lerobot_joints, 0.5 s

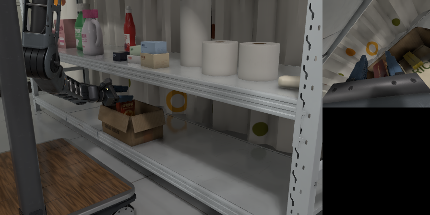R joints -23 -19 -21 84 -107 -48 -32, 650 196 297, 99 -3 -15, -11 -83 -55, 48. Torso joints 23. Camera -89 -991 631, 59 76 -28, 78 -62 -2
{"j1.pos": -23.0, "j2.pos": -18.6, "j3.pos": -20.8, "j4.pos": 83.9, "j5.pos": -107.3, "j6.pos": -47.5, "j7.pos": -32.2, "grip.pos": 51, "t1.pos": 22.6}

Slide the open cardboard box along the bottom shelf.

{"j1.pos": -21.6, "j2.pos": -14.7, "j3.pos": -31.8, "j4.pos": 81.6, "j5.pos": -100.9, "j6.pos": -53.6, "j7.pos": -50.6, "grip.pos": 51, "t1.pos": 22.5}
